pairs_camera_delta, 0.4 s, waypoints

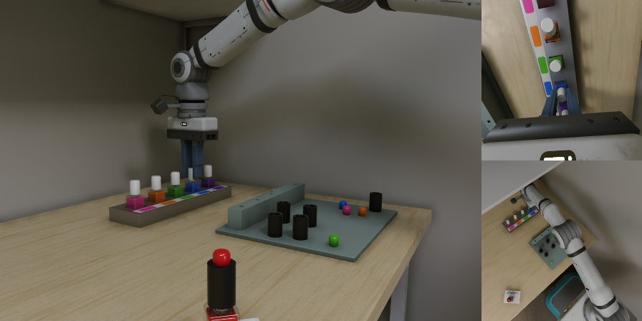R -106 25 910, -1 99 14, -79 -9 60, 17. Camera 225, 1 -99 -14

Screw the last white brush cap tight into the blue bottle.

position x=-1 y=+3 z=+1 rotation rx=-0.4 ry=+51.6 rz=+7.5 grip=-4
